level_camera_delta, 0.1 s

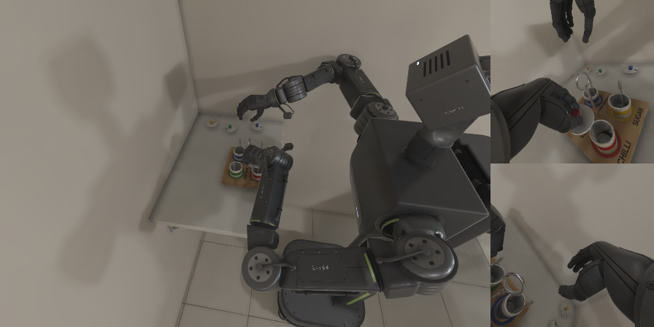R 11 553 687, -38 91 16, -92 -37 -10, 33, tips 12 16 105, 18 62 105, 4 62 105, -11 63 103, -23 64 92. L 41 649 569, 6 93 36, 77 19 -61, 11, tips 13 -27 104, 18 -50 105, 4 -50 105, -10 -45 102, -23 -46 92. Camera 804, 1 77 64, 100 -1 0

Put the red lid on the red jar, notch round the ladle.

R500500500500500500499t500500500i500500500m500500500r500500500l500500500 L521530534501500500489t500493498i500504499m500503499r500500500
